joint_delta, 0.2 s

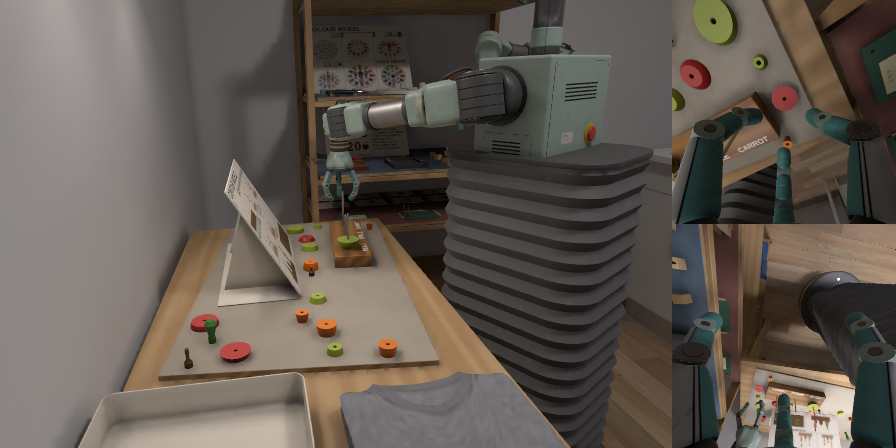R joints 110 59 -87 131 -111 121 82, 350 -263 1137, 0 0 -100, -64 77 0, 142, tips 0 -82 147, 71 41 147, -71 41 147. L joints 80 13 -87 55 -130 103 -25, 627 110 922, -1 0 -100, 83 -56 -1, 57, tips 0 37 147, 31 -18 147, -32 -19 147. Torso joints 427. Base. Camera -546 1075 1306, 74 -60 -30, -63 -77 -3

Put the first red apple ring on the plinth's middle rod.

R500500500500501500501500 L465477500448499451476501t500500500i500500500m500500500 B500500500
